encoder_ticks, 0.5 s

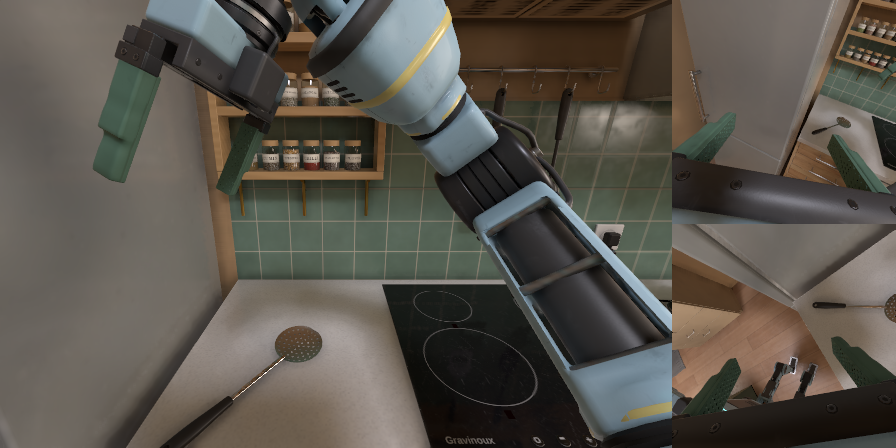R joints 151 37 -69 87 -61 103 41, 459 -152 423, 21 39 -89, 44 -86 -27, 109. L joints 73 86 42 138 -65 84 39, 271 302 428, 87 -41 -29, -43 -90 -2, 110. Torso joints 389. Head -45 17. Camera 187 -66 457, 67 -67 -30, -71 -71 0
3768,2471,1267,3032,1350,3220,2515,109,2875,3027,2521,3624,1305,3008,2495,110,389,1536,2247

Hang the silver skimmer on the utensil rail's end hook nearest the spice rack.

3631,2552,1299,3107,1320,3134,2301,92,2876,3027,2521,3623,1306,3009,2495,110,389,1536,2247
